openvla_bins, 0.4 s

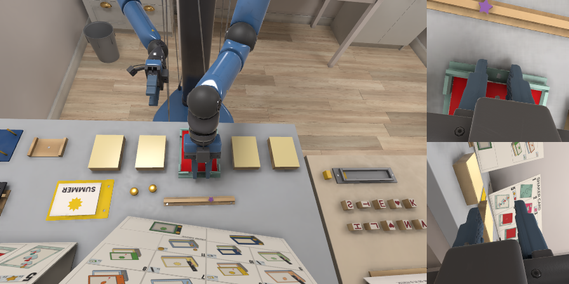R -195 -143 663, 5 88 -48, 10 -48 -87, 40. L -35 89 602, -6 81 59, -99 0 -11, 26. Base. Camera 1459, 10 -48 -87

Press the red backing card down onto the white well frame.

128 128 128 128 128 128 108 128 125 132 128 128 128 71 128 128 128
